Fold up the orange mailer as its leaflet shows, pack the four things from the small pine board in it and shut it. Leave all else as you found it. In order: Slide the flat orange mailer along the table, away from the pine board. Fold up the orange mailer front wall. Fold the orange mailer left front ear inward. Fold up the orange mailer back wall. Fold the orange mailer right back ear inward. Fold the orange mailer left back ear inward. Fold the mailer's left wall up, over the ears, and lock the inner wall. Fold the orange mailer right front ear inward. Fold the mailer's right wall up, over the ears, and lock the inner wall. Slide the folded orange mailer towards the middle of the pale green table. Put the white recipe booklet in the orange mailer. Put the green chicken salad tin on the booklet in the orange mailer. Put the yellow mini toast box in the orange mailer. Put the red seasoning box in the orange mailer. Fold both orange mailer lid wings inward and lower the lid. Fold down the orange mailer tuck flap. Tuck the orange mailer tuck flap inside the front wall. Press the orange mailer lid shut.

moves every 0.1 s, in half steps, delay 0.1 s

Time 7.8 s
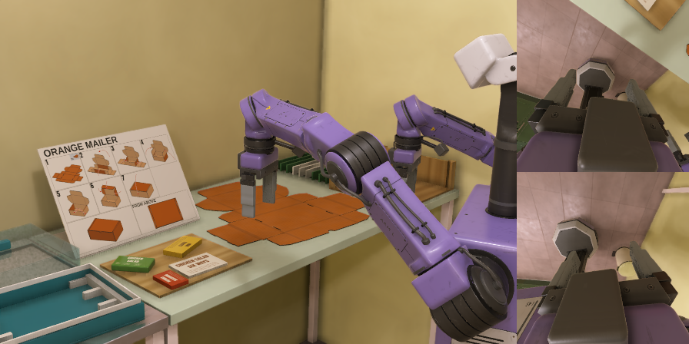C516 R592641673500600500542500591094e667622682 L500628615500600500543500590094e542581543

hold
R500496500 L500496500
R500488500e500490500 L500488500e500490500
R500476500e500476500 L500476500e500476500
R500462498e500460500 L500462500e500460500
R500448498e500448500 L500450498e500448500
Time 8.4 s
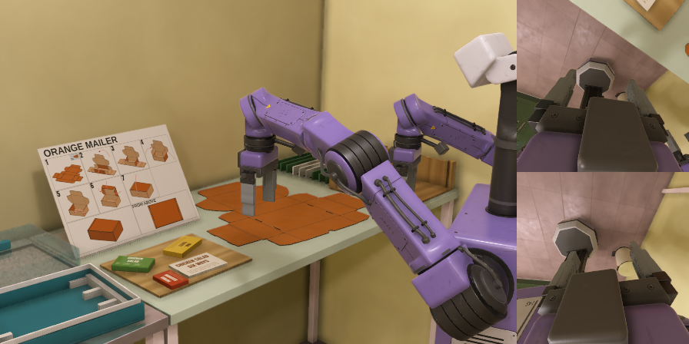C516 R592640674500600500542500591094e667621682 L500627615500600500543500590094e542580543

R500434498e496442502 L500436498e500442502
R500426500e494440504 L500428498e502440502
R500428500e494440502 L500428500e502440502
R500434500e496440502 L500432500e500440502
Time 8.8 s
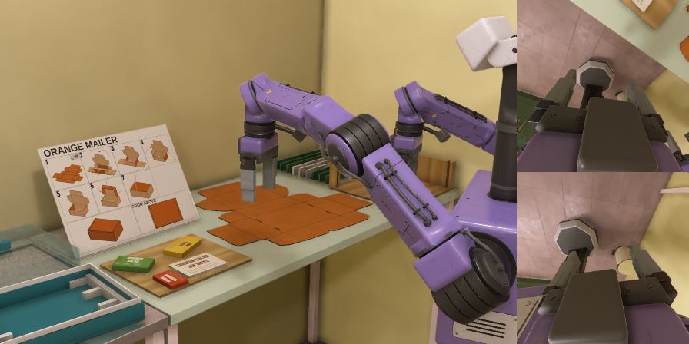C516 R592632673500600500542500591094e667613682 L500620615500600500543500590094e542572543

R500438500e498438500 L500436500e500440500
R500440500e500440500 L500440500e500440500
R500440500e500440500 L500440500e500440500
R500438500e500440500 L500440500e500440500
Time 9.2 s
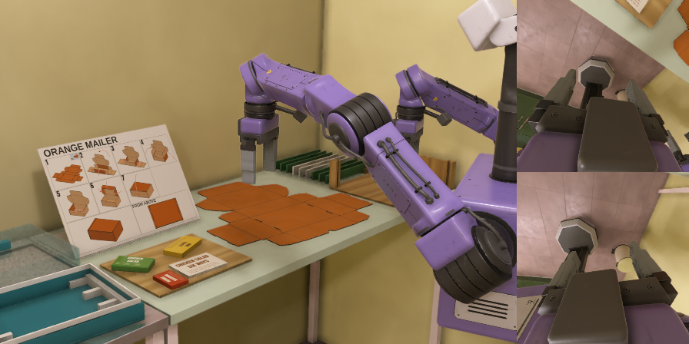C516 R592621673500600500542500591094e666604683 L500609615500600500543500590094e542563543

R500440500e500440500 L500442500e500440500
R500440498e500440500 L500440500e500440500
R500440498e500440500 L500440500e500440500
R500440498e500438500 L500438500e500438500
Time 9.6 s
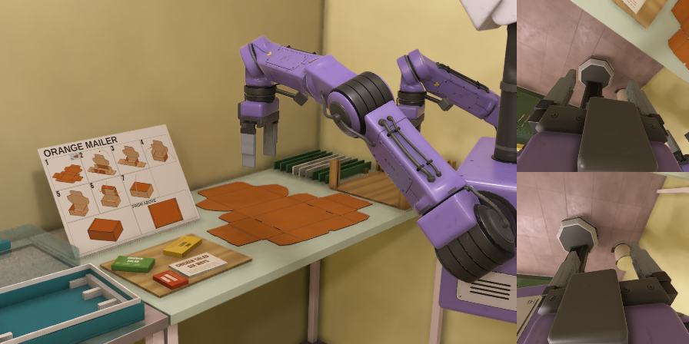C516 R592612673500600500542500591094e666595683 L500600615500600500543500590094e542554543

R500440500e502438500 L500440500e500438498
R500438500e502438500 L500440498e500438498
R500438500e500440500 L500440498e500440500
R500440500e500440500 L500442500e500440500
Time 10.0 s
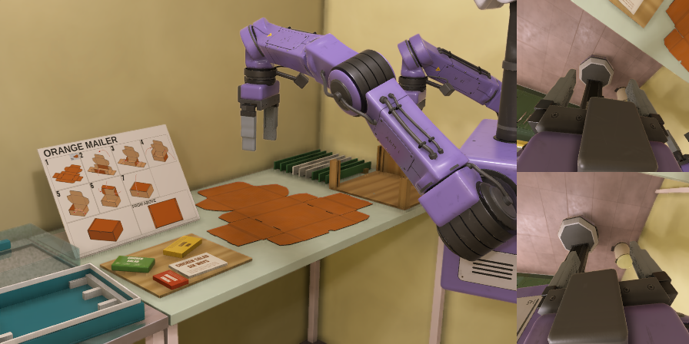C516 R592603673500600500542500591094e666586683 L500591615500600500543500590094e542545543

R500440500e500440500 L500440500e500440500
R500442500e502440500 L500442500e500438500
R500448500e506438498 L500448500e498438498
R500460500e508446496 L500460500e498446496
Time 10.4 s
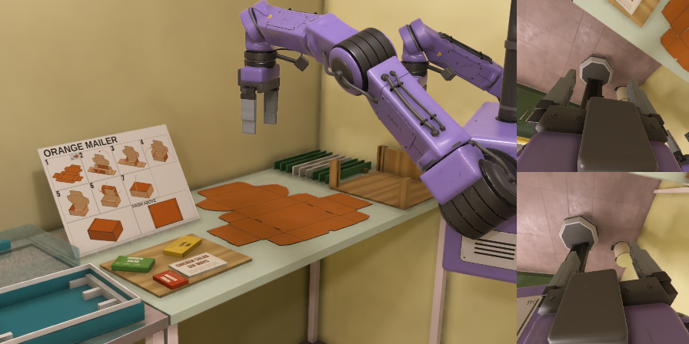C516 R592594673500600500542500591094e666577683 L500582615500600500543500590094e542536543

R500474500 L500474498
hold
hold
hold
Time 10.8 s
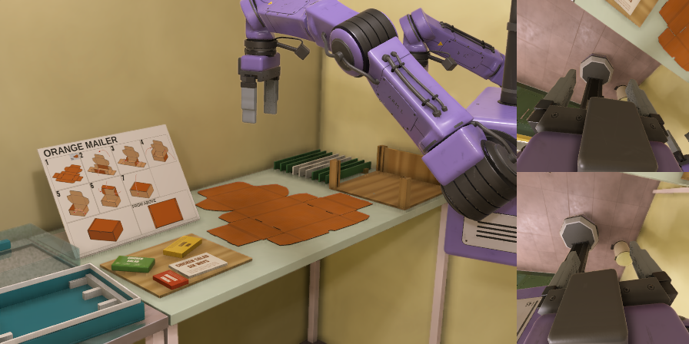C516 R592589673500600500542500591094e667571682 L500577615500600500543500590094e542529543

hold
hold
L500498500
B500500497
B500500490
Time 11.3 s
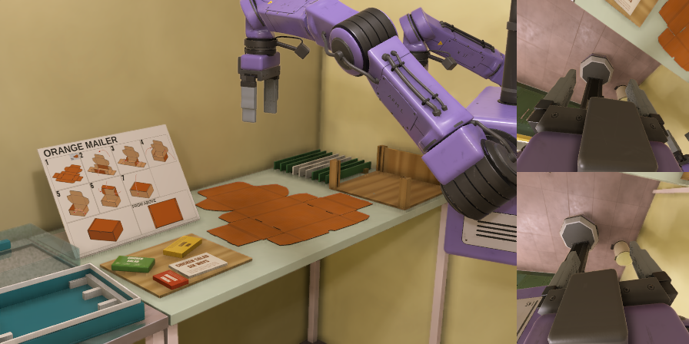C516 R592589674500600500542500591094e667570682 L500577615500600500543500590094e542529542

B500500480
R502500500 L502500502 B500500470
B500500461
R504500500 L504498502 B500500452
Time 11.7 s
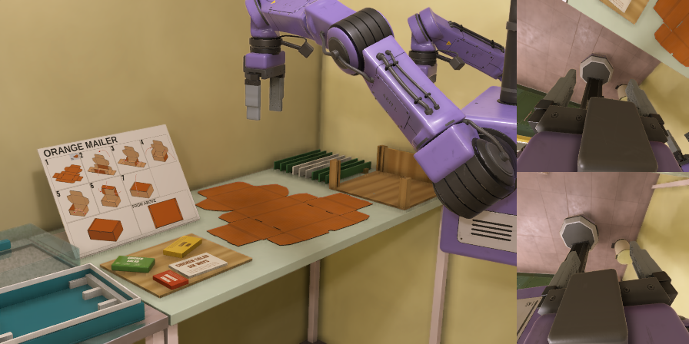C516 R597589675500600500547500589094e673570680 L502577621500600500547500588094e541529546

B500500444
L502498502 B500500437
R502498500 B500500431
B500500425
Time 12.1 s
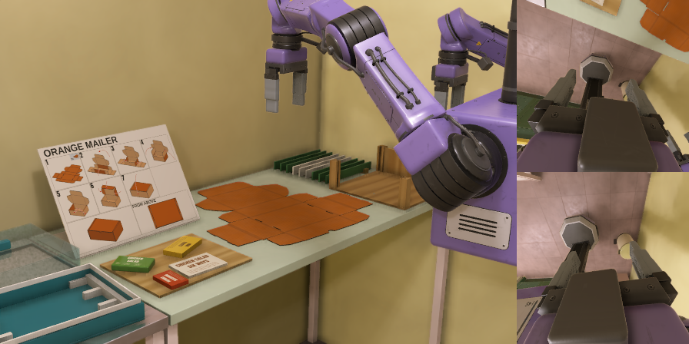C516 R619589678500600500561500579094e692570671 L516576641500600500561500579094e541529559

L502500500 B500500420
R504500500 B500500416
B500500413
R502500498 B500500411
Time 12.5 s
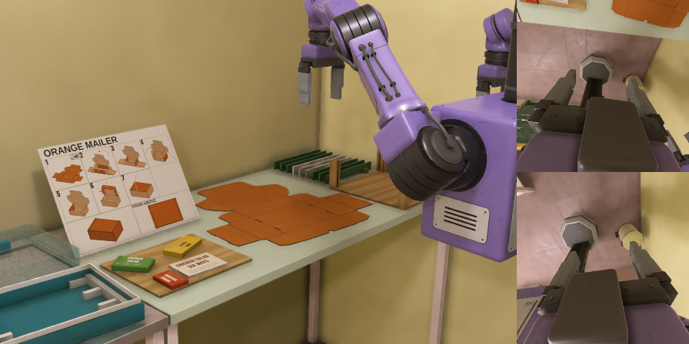C516 R648589676500600500577500563094e716570654 L539577664500600500578500563094e545529578

B500500411
B500500412
B500500414
B500500416
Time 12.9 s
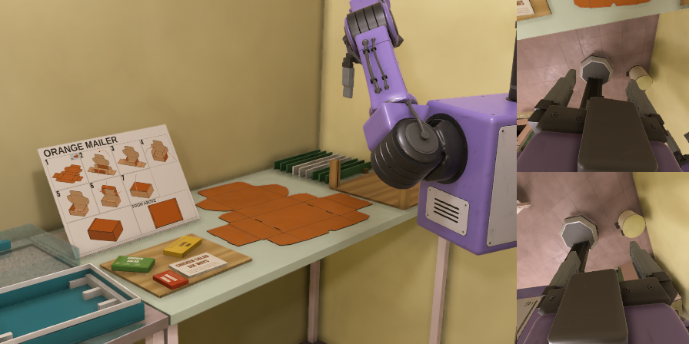C516 R677589667500600500591500542094e738570628 L569577681500600500591500542094e553529597

B500500420
B500500425
B500500431
B500500438
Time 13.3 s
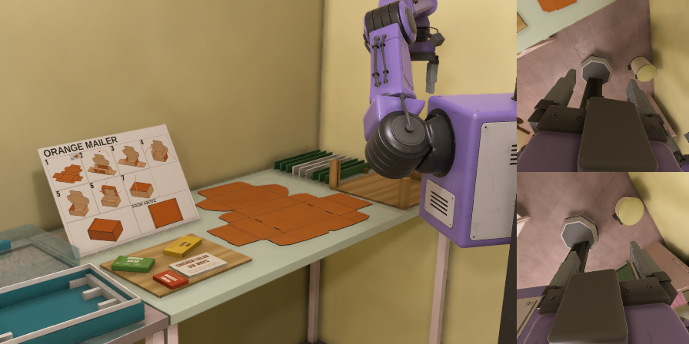C516 R701589652500600500598500521094e752570601 L598577691500600500598500521094e565529612

B500500446
B500500454
R496498502 B500500462
L496500500 B500500471
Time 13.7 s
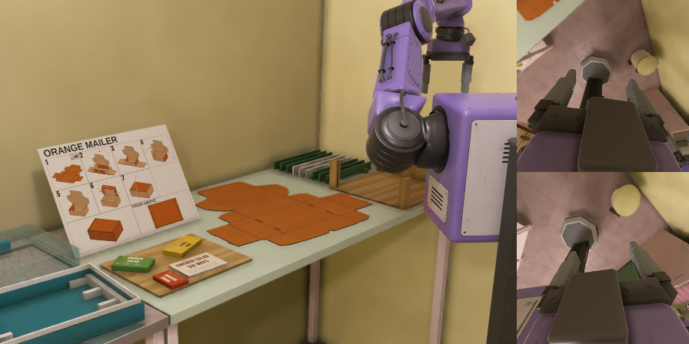C516 R714589640500600500600500507094e758570580 L619577693500600500600500506094e575529621

B500500481
hold
R496500502 L494500500 B504500498
B513500501
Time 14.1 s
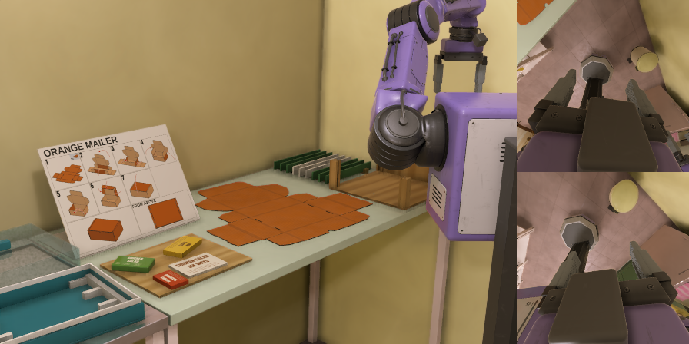C516 R718589636500600500600500502094e759570573 L625577693500600500600500502094e579529624

B526500501
B537500501
R500504512 B548500500
B556500500
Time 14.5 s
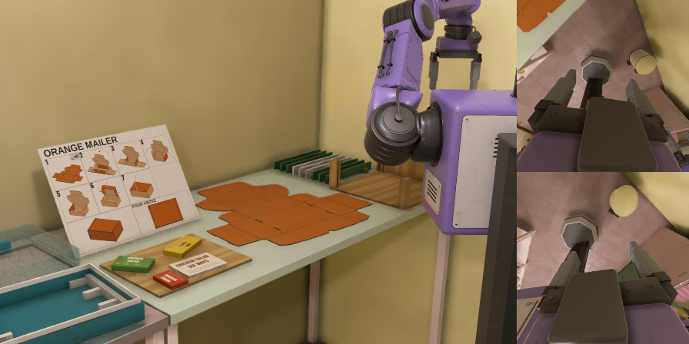C516 R718589644500600501600500502094e759570582 L624576701500600500600500502094e578529632

B563500500
L500500502 B568500500
B571500500
B572500500
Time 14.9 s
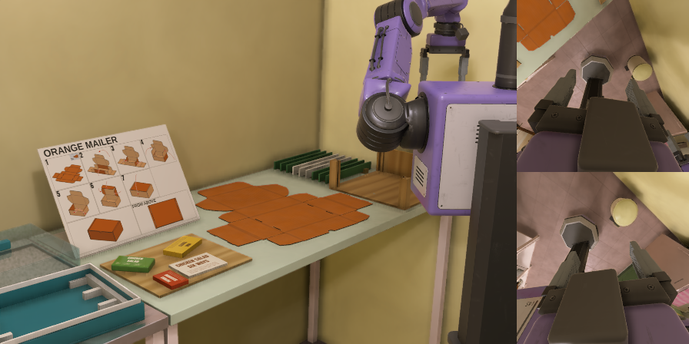C516 R717589669500600500600500502094e758570606 L624576726500600500600500502094e577529657

B570500500
B567500500
B561500500
B554500500
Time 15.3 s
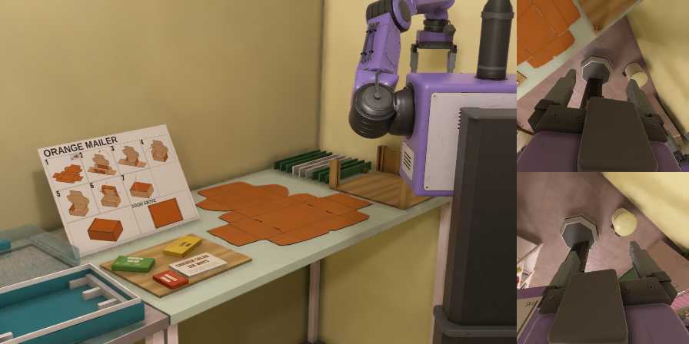C516 R717589702500600500600500502094e758570635 L623577759500600500600500502094e577529685

B545500500
B535500500
B523500500
B511500501
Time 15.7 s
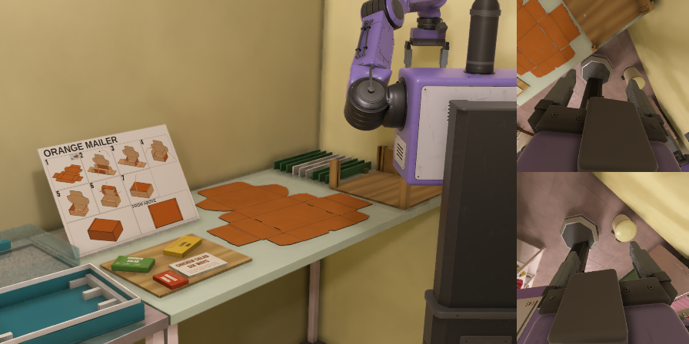C516 R716589719500600500600500502094e757570654 L623577776500600499600500502094e577529704

B503500505
B500500514
B500500526
L496502502 B500500538
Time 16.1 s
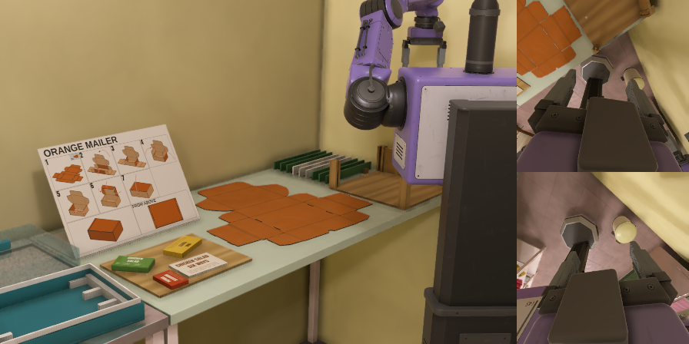C516 R715589721500600500600500504094e757570659 L621576777500600500600500503094e576529707

R494502508 L494504506 B500500549
L494502504 B500500559
B500500568
L496496496 B500500575
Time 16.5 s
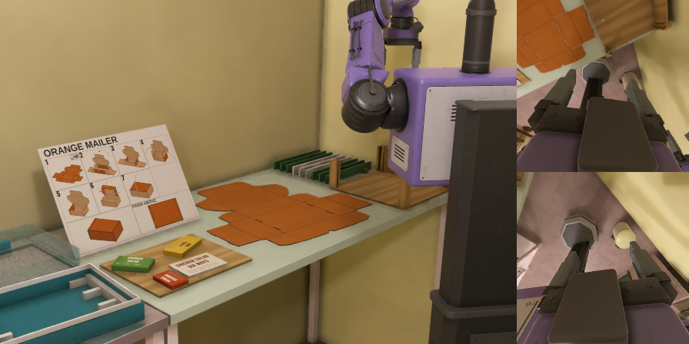C516 R701589735500600500598500519094e753571676 L600577775500600500598500518094e567529700

R498498498 B501500580
B501500583
B501500584
B500500584
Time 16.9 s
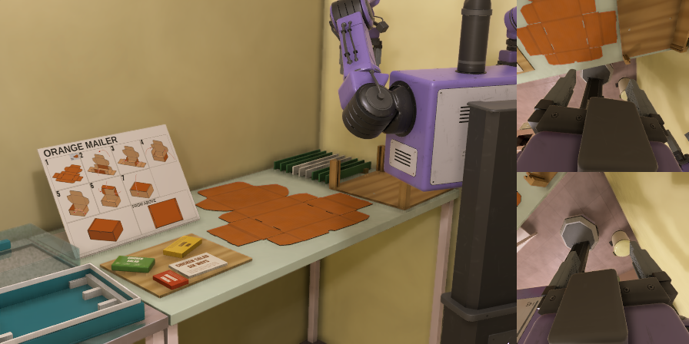C516 R681589748500600500593500537094e742571703 L573576768500600500593500537094e555529686

B500500582
B500500578
B500500572
B500500565
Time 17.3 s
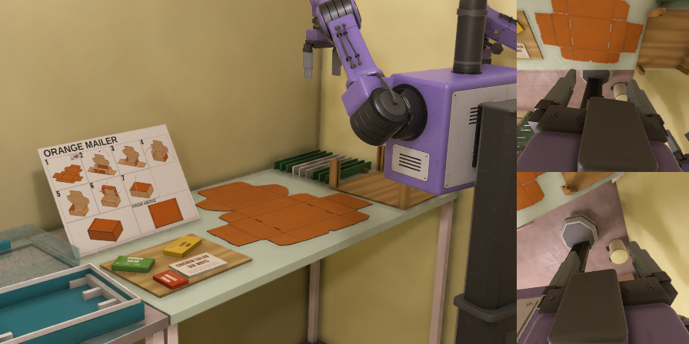C516 R651589759500600500580500560094e723571729 L541576751500600500580500559094e545529669

B500500556
L502500500 B501500546
B501500534
R504500500 L504500500 B500500522
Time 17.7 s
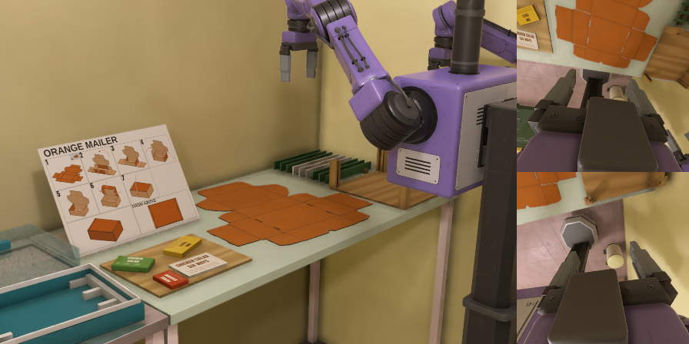C516 R632589762500600500570500571094e707571744 L525576737500600500571500571094e541529656

R504500500 B500500510
R506500500 L506500502
L504498502
hold
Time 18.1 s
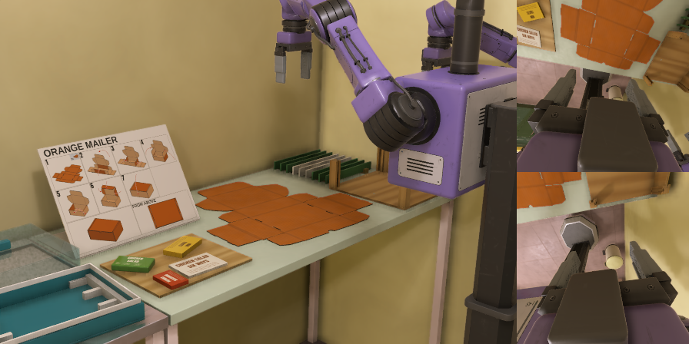C516 R629589762500600500568500573094e703570747 L523577734500600500568500573094e540529653

hold
hold
hold
hold
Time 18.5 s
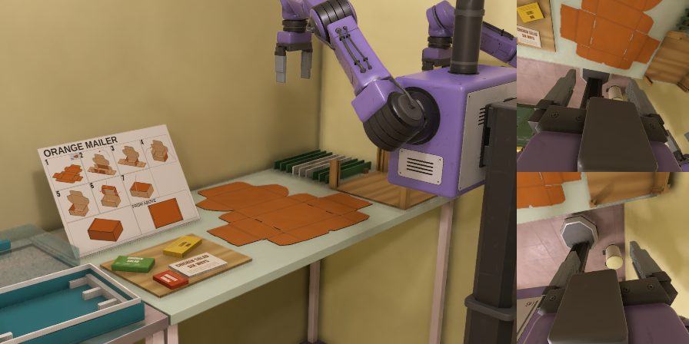C516 R629589762500600500568500573094e703570747 L523576735500600500569500573094e541529653

hold
hold
R498502496498498500500
R492504488492494502500
R486506478484490504500
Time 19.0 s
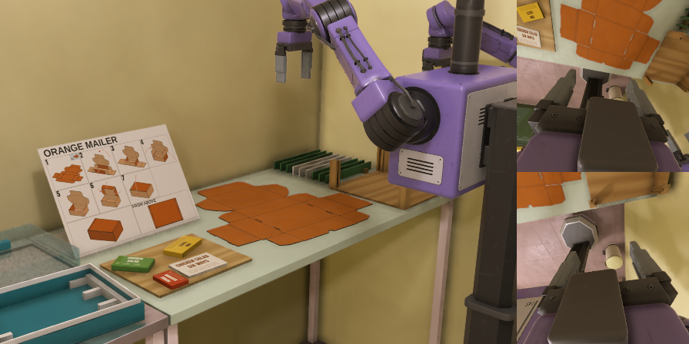C516 R629589762500600500568500573094e703570747 L523576735500600500569500573094e541529653

R479508468476484506500
R473510457468478511500
R465510447462472515500
R457506435454468521500
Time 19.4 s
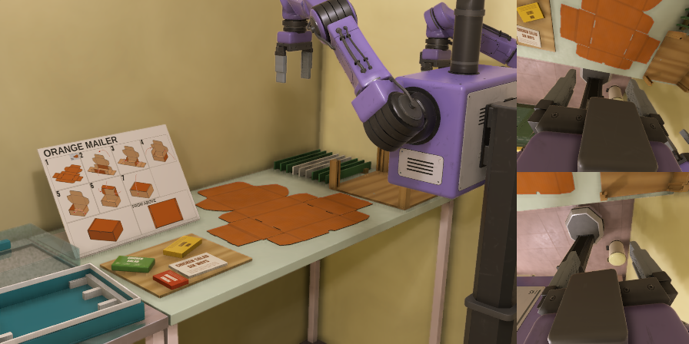C516 R626590758498599490563509577094e702571748 L523576735500600500569500573094e541529653

R449500427447464527500
R442492421441462533500
R434482417437460539500
R426470417433462547500
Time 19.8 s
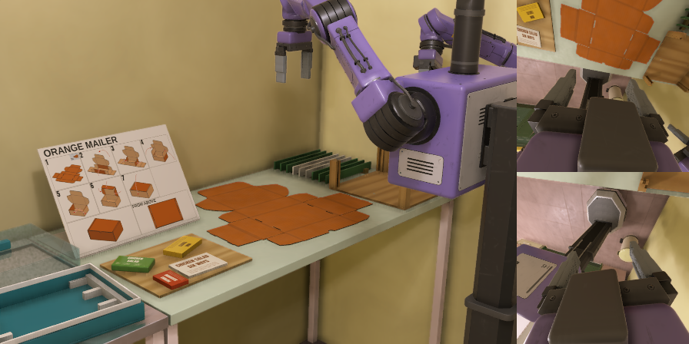C516 R618591746489591460543540581094e700572750 L523576735500600500569500573094e541529653

R418458422429466555500
R411444430427472565500
R401434442427480571500
R393424462430492577500
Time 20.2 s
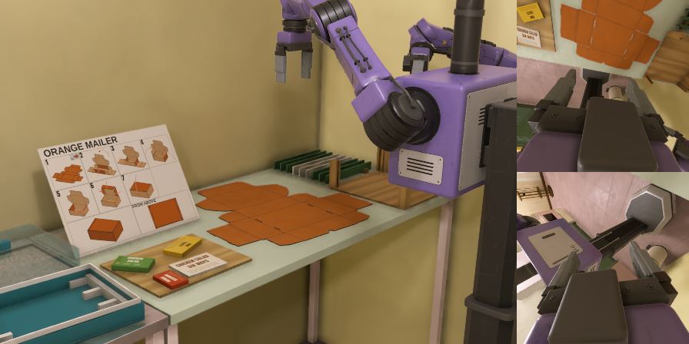C516 R608586736479570432517571568094e697573753 L523576735500600500569500573094e541529653

R384420484434504581500
R376422510440520583500e472508519 Le500500498
R367430539446534581500e472508519
R361444569454550577500e470506519
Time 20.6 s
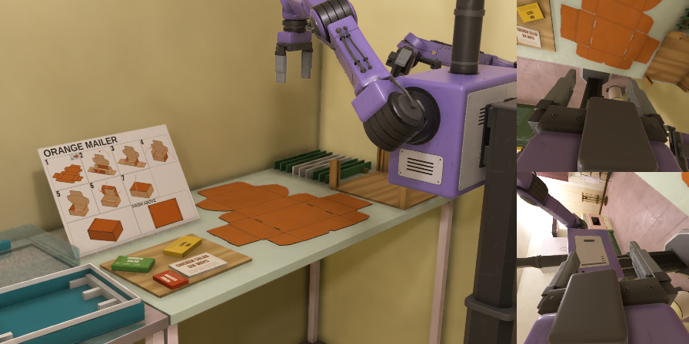C516 R589573732458524413478591536094e692576756 L523576735500600500569500573094e541529653

R358464597463564569500e470508519
R356492621473578557500e468508519
R353520637485588542500e464506519 Le500500500
R355542641494592522500e460504521
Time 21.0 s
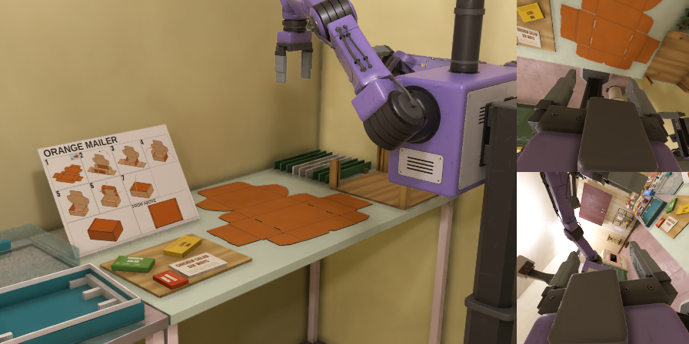C516 R571567743434491425457586528094e687577759 L523576735500600500569500573094e540528653

R359558635502592504500e456498523
R370572623510588486500e454494521
R384588612515582474500e452492521
R404606602519576462500e452490519
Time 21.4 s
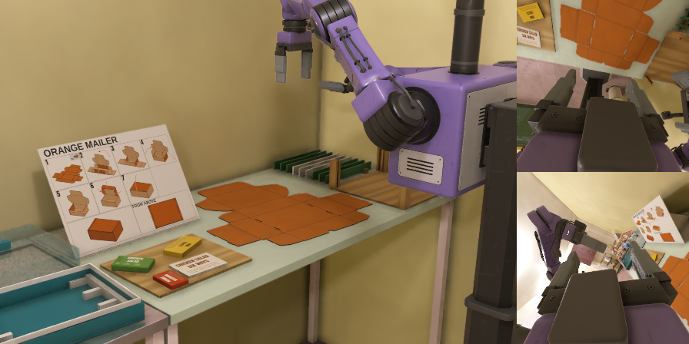C516 R550574763409483461466583545094e680577762 L523576735500600500569500573094e541529653

R424622596523570452500e452488515 Le500498500
R446634585527564441500
R468642577529556433500e452486513
R489642564531548429500e456482509
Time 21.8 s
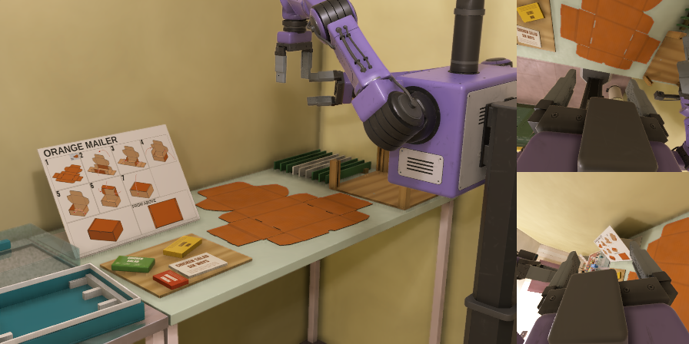C516 R535593779400510501508579561094e673575765 L523576735500600500569500573094e540528653

R507640554529538425500e456482509 Le500502500
R525636544528530423500e460478507
R539626535524524423500e456482507
R551616527523520426500e462480505
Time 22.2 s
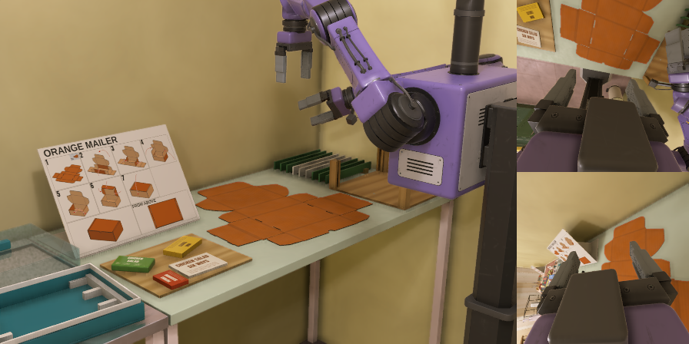C516 R536614788413543524547559566094e666573766 L523576735500600500569500573094e541529653

R558604519519516428500e464480503
R562592511517512432500e466482503 Le500502500
R564576507513508438500e470482501
R562562505509506444500e472482501
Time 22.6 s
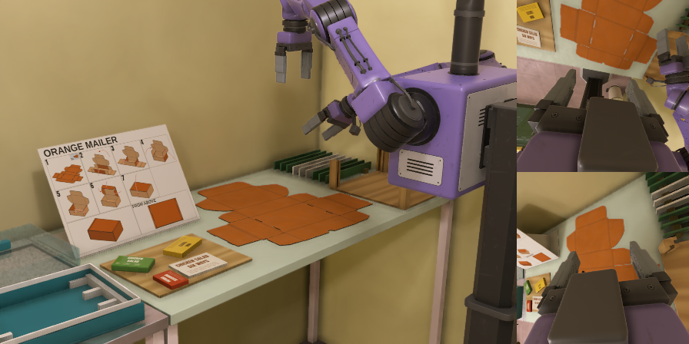C516 R544630791436568536569530566094e661570767 L523576735500600500569500573094e541529653

R558552501507504450500e476484500
R552542499505502456500e480488500
R544532497503502464500e482492500
R534524497501500472500
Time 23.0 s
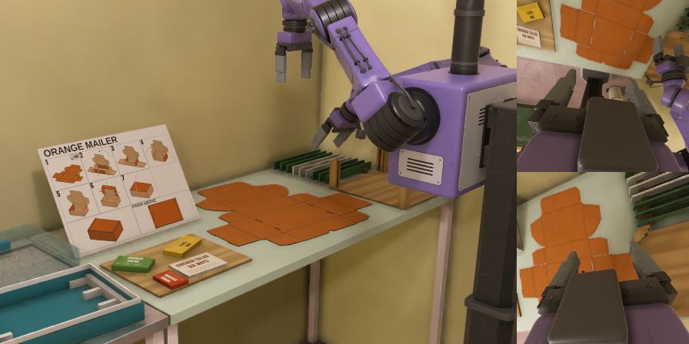C516 R552637791454580539575511565094e657568767 L523576735500600500569500573094e541529653

R526516497502500480500
hold
hold
hold
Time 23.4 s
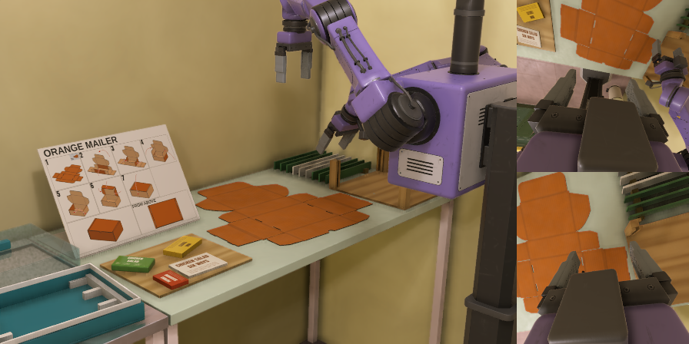C516 R557640791465584540576501565094e656567767 L523576735500600500569500573094e541529653

R500500500500500498500
hold
hold
hold
R498516502500502500468 L476540494506502506487
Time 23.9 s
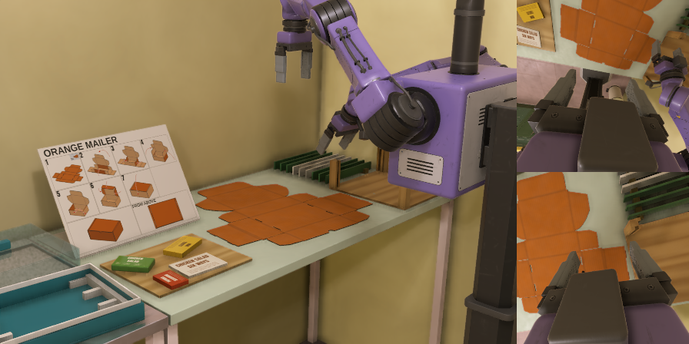C516 R557640791465585540576500565094e655567767 L523576735500600500569500573094e541529653

R496532504500502500460 L452580489512502512475
R494550506500500500460 L428616483518504518500
R490560510500500500460 L418630480520506520487
R484578514500500500461 L414634480520506520500
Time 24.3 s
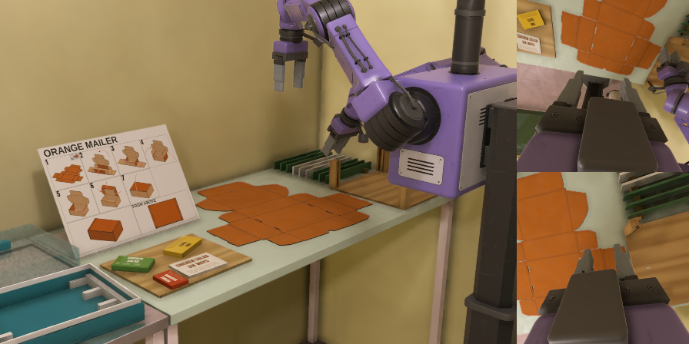C516 R557644791466585540576500565039e654568767 L518585734496600504569500572069e538527650

R480598522 L416634480520506520487e457504469
R473622533e444564499 L416634480522506520500e458512477
R467632539 L418636480522506522488e460518485
R473606531 L416638480522506522500
